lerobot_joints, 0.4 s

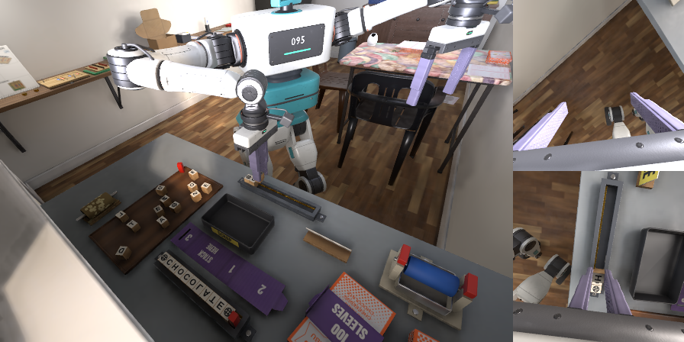R joints 107 60 -109 119 -85 82 26, 394 -259 70, 0 0 -100, 52 -86 0, 23. L joints 119 42 -102 90 -69 98 -133, 481 229 228, 0 0 -100, 0 -100 0, 128. Torso joints 281. Camera 874 -435 526, -71 25 -66, 39 92 -8
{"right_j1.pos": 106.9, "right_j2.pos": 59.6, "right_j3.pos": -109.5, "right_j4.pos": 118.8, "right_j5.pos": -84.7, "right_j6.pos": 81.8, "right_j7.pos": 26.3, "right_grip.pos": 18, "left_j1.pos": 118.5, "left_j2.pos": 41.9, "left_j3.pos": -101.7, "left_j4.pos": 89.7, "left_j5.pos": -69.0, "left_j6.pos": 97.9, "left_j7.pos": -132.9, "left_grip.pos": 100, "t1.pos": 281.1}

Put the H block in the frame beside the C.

{"right_j1.pos": 105.4, "right_j2.pos": 59.4, "right_j3.pos": -110.0, "right_j4.pos": 118.7, "right_j5.pos": -86.2, "right_j6.pos": 80.3, "right_j7.pos": 27.0, "right_grip.pos": 12, "left_j1.pos": 118.5, "left_j2.pos": 41.9, "left_j3.pos": -101.7, "left_j4.pos": 89.7, "left_j5.pos": -69.0, "left_j6.pos": 97.9, "left_j7.pos": -132.9, "left_grip.pos": 100, "t1.pos": 281.1}
